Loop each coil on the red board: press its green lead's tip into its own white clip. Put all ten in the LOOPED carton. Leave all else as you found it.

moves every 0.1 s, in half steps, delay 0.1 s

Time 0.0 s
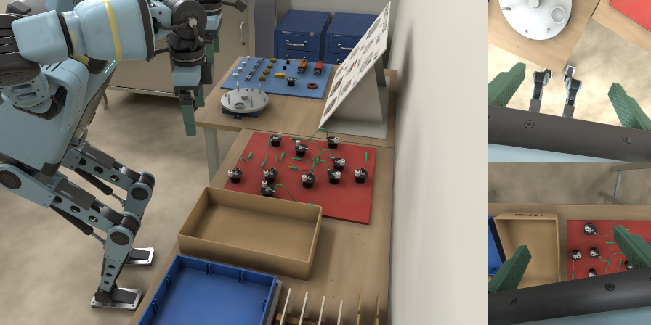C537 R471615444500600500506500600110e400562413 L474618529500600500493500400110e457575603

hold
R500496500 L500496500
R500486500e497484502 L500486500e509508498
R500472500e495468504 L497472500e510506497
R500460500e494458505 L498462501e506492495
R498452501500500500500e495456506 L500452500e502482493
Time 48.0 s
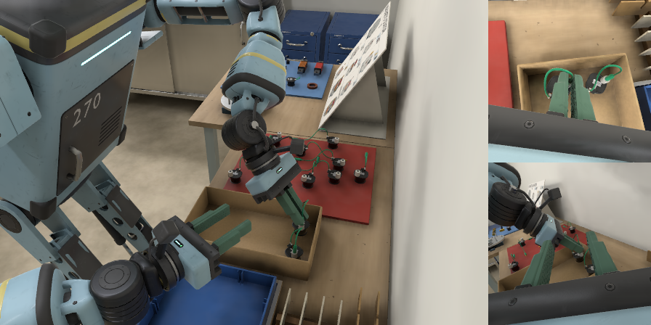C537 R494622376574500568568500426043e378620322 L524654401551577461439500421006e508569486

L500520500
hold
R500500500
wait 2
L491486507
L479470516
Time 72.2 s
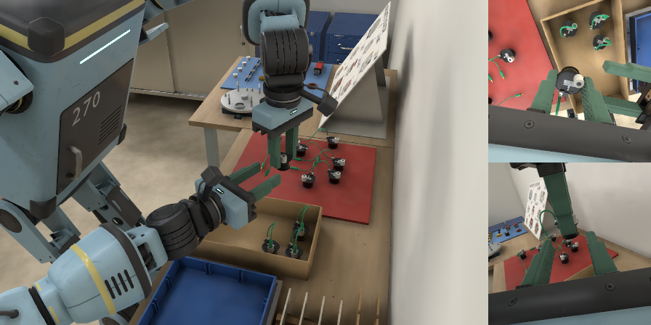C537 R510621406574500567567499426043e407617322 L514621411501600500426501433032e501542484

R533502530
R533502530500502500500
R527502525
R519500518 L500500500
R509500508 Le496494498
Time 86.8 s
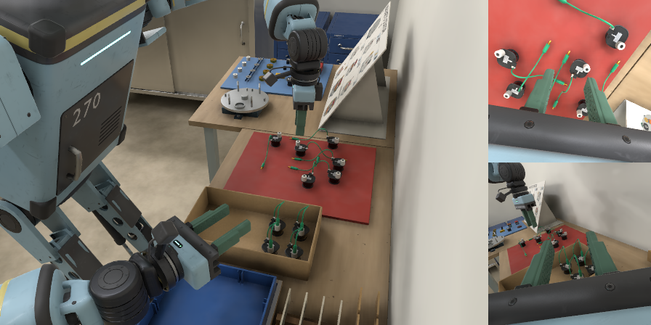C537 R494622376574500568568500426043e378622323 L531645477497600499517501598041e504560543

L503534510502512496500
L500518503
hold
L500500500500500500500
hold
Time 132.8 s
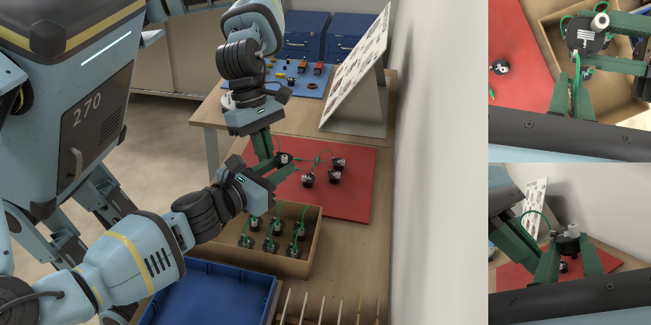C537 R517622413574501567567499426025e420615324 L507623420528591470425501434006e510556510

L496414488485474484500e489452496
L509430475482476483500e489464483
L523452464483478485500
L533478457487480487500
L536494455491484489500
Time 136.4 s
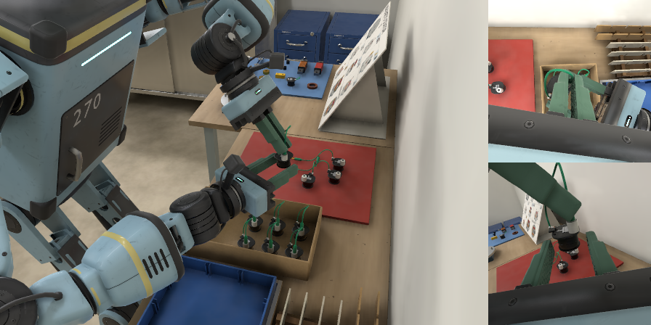C537 R515622411574501567567499426043e415615322 L515612408554577466446501416006e508553499

R441500434 L497500500
R445500422501500502500 L486506495
R454500414e398528508 L477512493500502500500e496498485
R459500411e411516508 L460522488500504500500e496502475
R460498412502500499500e421506505 L441532482498504501500e496512462
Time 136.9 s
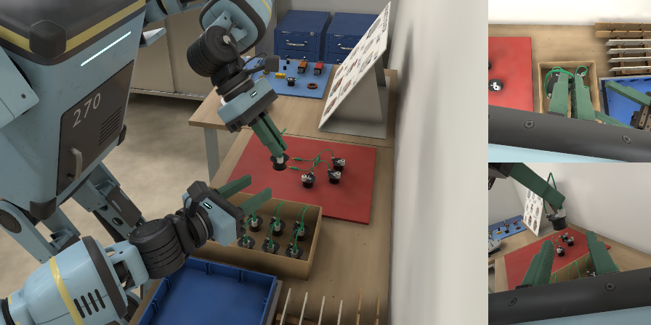C537 R500622388574501567567499426043e388622322 L510615406553577465445500417006e507553496

R464500424e438500502 L423544476498506501500e492522451
R474498444502500499500e458496502 L412548472497506500500e491526439
R487498467 L411554473498506501500e486534433
L418562475498506501500e484542434
R500500497 L437576480498506501500e484552444
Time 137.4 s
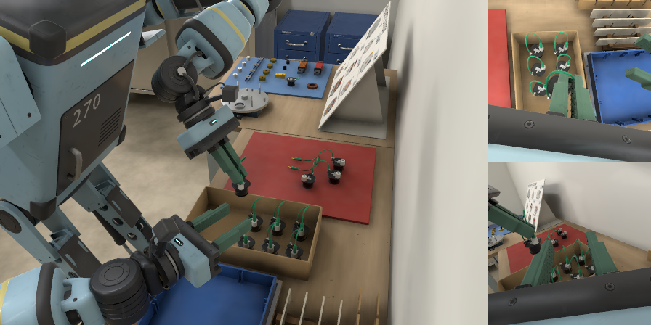C537 R494622376574500568568499426043e378621322 L487629400551577461441499420006e504561479

L462590487e488560459
L487588490500502500500e492558473
L501582494e496554485
L506562498e498538494
L503542500
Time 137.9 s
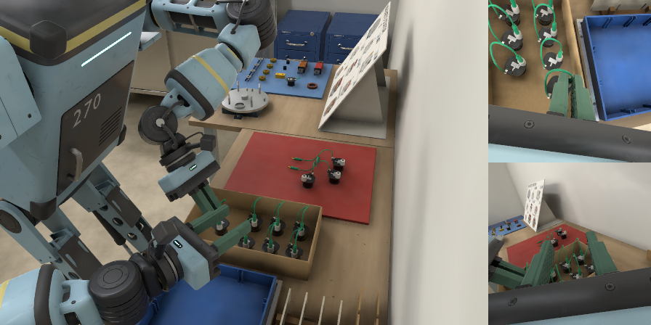C537 R494622375574500567567500426043e378621322 L483649397550577460439498421006e502576472

L501530502
L500526500500502500510
L500518500500500500500
L500508500
hold
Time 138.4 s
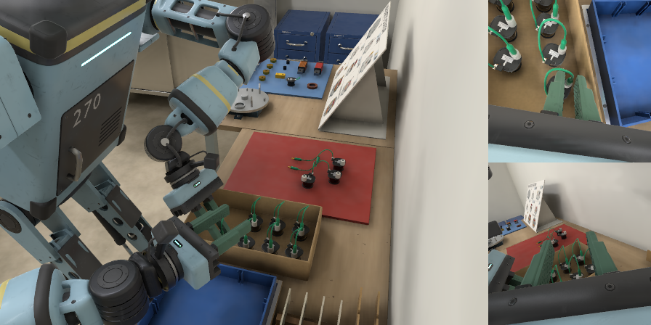C537 R494622376574500567567500426043e378621322 L483657397550577460439498421016e502580472

hold
hold
L491484507
L481466517e502476503
L474452525e505466506
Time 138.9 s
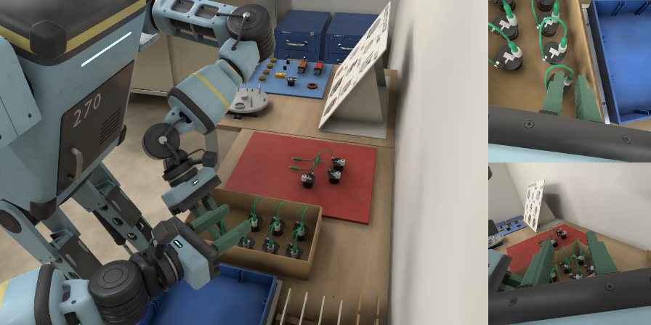C537 R494622376574500567567500426043e378621322 L480652400550577460439498421016e502578472

L478446530501500502525e507464512
R500502500 L506446534506496508500e516460533
L539452541511492511500e523456556
L569468553512492516500e528462582
L587486567512490519500e529470604
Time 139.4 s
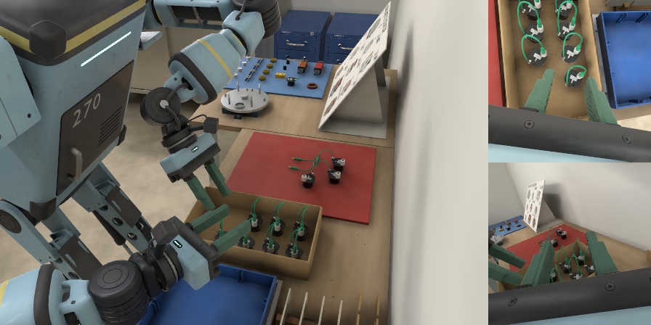C537 R494622375574500567567500426043e378621322 L486640410545583467443499418041e507567484

L597496574511490521500e523480611
L599500575511490521500e513486606
L599506575511488521500e507492598
L596506575511488521500
L596506575511490521500
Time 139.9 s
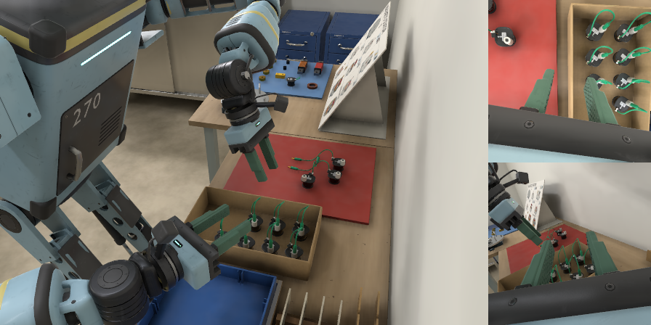C537 R494622375574500567567500426043e378621323 L513641430530594481452497412041e511564512

L597504574511490521500
L596506575511490521500
L595504573511490521500e496506531
L595504573511490521500e498508517
L593508572513490520500e499512506
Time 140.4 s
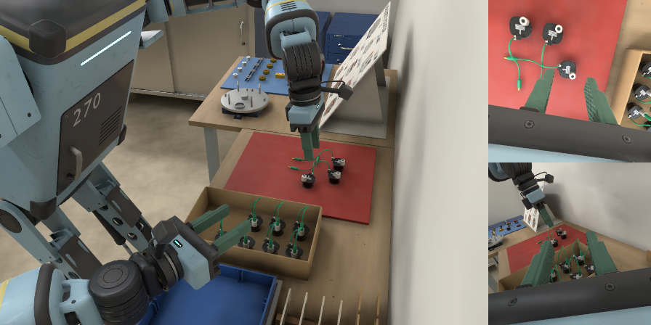C537 R494622375574500567567499426043e378621323 L540642450511599493461498408041e510566524

L580522564511490517500
L565532551508492514500
L540540532506496508500
L518540514
L505526504
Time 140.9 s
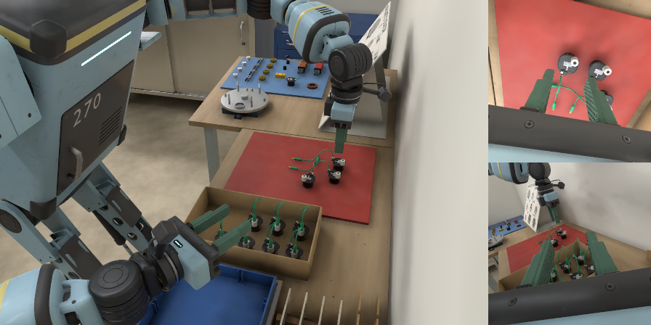C537 R494622376574500567567500426043e378621322 L554651461500600500466500406041e511573521

L503508500500500500500
hold
L499500498
hold
hold
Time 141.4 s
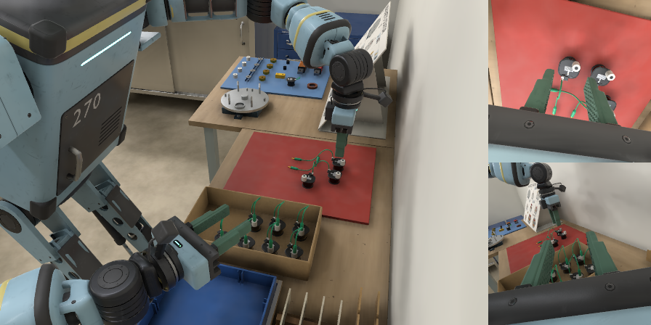C537 R494622375574500567567500426043e378621322 L554651461500600500466500406041e511574521

L498514501502498499500
L498530501
L500538500
L501534502
L500534500e500512493
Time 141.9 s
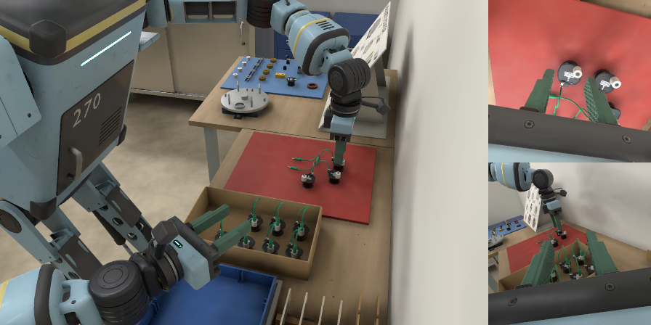C537 R494622375574500567567500426043e378621322 L554658461500600500467500406041e511578520

L499532498
L500518500
L501506502
hold
L500500500500500500460
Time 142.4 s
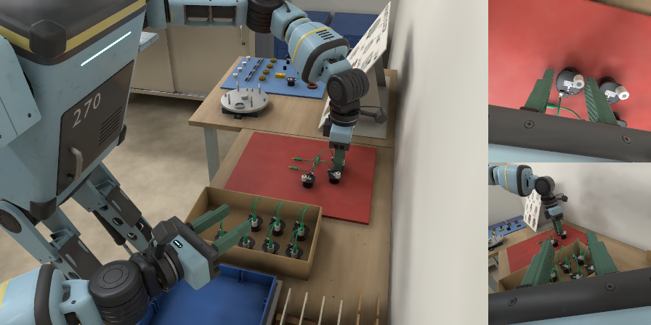C537 R494622376574500567567500426043e378621322 L554663461500600500467500406040e511579519

hold
hold
hold
L500498500
L500482500
L500462500
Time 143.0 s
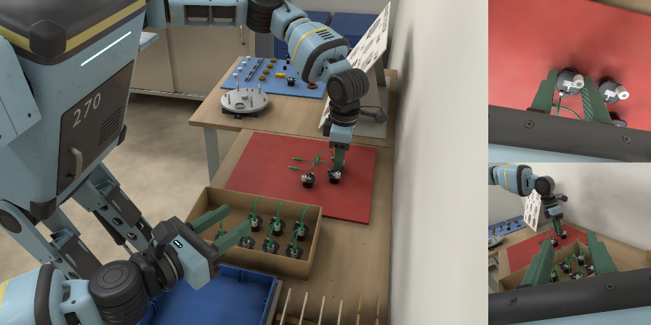C537 R494622375574500567567500426043e378621322 L554661461500600500467500406032e511579519

L500436500
L498418497e498454514
L491406489500502500500e497446510
L482406476500506500500e497450502
L466422456500512500500e499460488
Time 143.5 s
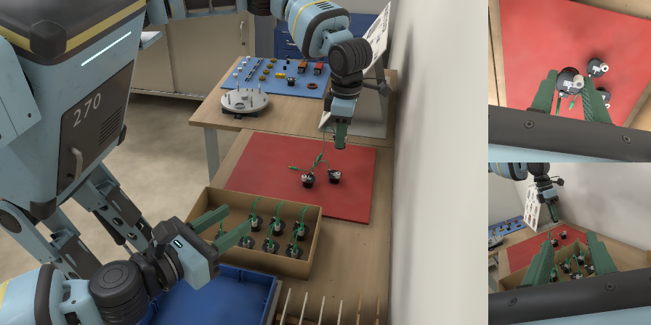C537 R494622376574500567567500426043e378621322 L552639459501600500465500406032e510567522

L450446435501518502500e499470473
L439462421501522502500e501478459
R502500503 L433470413500524500500e501480449
R509500518 L432476411500524500500e498482446
R517498538 L432476411498524501500e498486438
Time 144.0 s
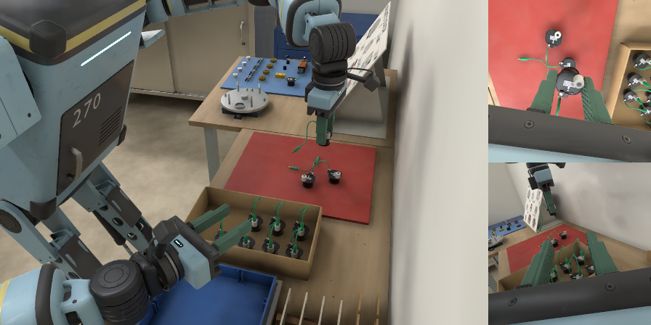C537 R495622377574500567567499426043e379621322 L536629438501600501447501415032e510560510

R529498561 L433476413498524501500e496488435
R540498581 L434476415500524500500e492490431
R544498590 L438478419500522500500e489490433
R542498587497500500500 L446482430500520500500e486488440
R531500570 L458486446498516501500
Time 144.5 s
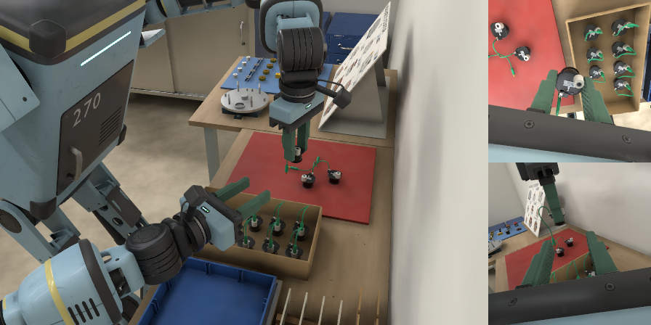C537 R506621400574500567567499426043e398620322 L517622415500600501429501430032e508557492

R522498548 L471488462498510501500
R512502526 L485496481500506500500
L496498495
hold
hold
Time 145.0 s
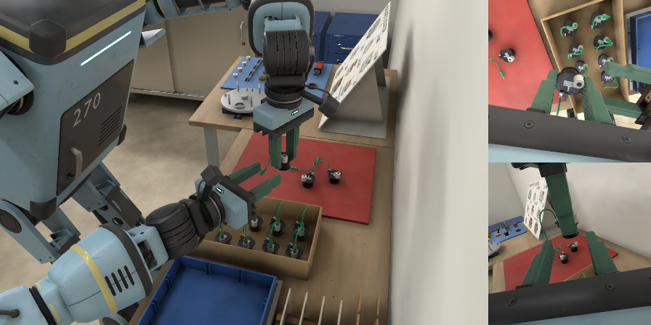C537 R508622404574501567567499426043e406617321 L514621411500600500426500432032e507557488

hold
L500500500
hold
R508500507
R521500517
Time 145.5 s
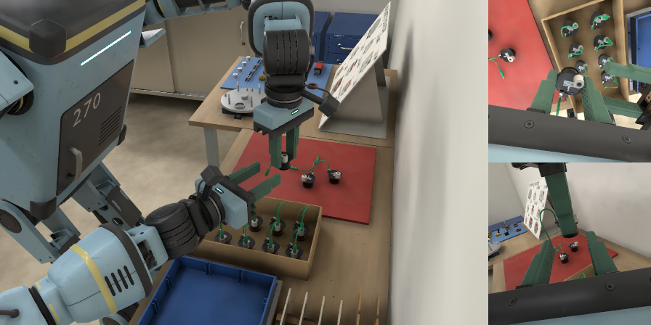C537 R509622405574501567567499426043e407616321 L514621411500600500426500432032e507557488

R531500527502500499500
R536502530
R529502528
R523500520
R514500512
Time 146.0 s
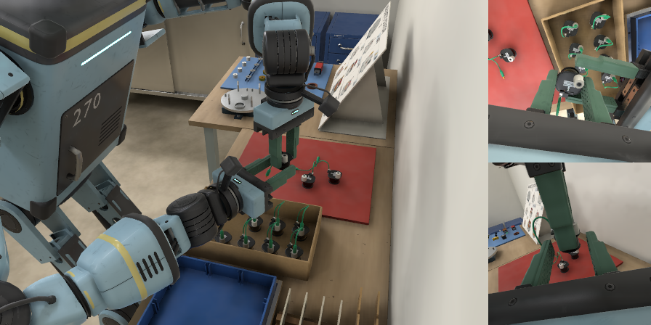C537 R517622412574500567567499426043e418616324 L514621411500600500426500432032e507557488

hold
hold
R500500500500500500460
R500500500500500500460
R500500500500500500460
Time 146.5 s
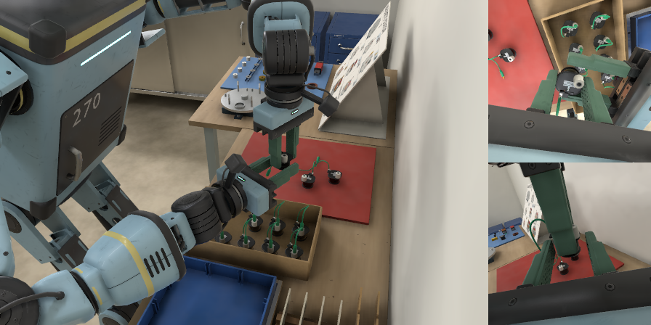C537 R517622413574500567567499426026e420615324 L514621411500600500426500432032e507557488

hold
hold
hold
L500500500500500500513
hold
hold
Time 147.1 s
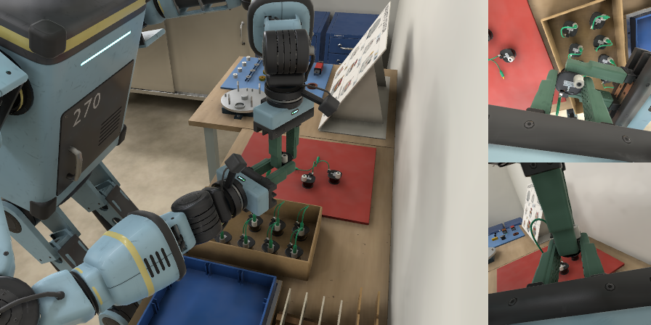C537 R517622412574500567567499426025e420615324 L514621411500600500426500432046e507557488

hold
L498496501
L497480502
L493468508497500500500
L482470522492504493500
